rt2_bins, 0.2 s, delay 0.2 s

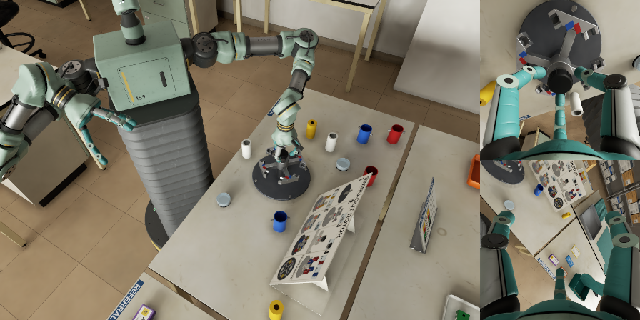R 384 -103 523, 48 61 -63, 87 -39 29, 142, tips 0 -82 147, 71 41 147, -71 41 147. L 315 423 153, 0 0 -100, 67 -74 0, 53, tips 0 34 146, 30 -17 146, -29 -17 147. Base. Camera 1075 33 1159, -61 17 -78, 32 95 -4

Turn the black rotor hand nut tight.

0 128 128 128 128 128 128 0 128 128 128 128 128 128 128 128 128 128 128 127 130 128 219 160 128 128 128 128 128 128 128 128 128 128 128 128
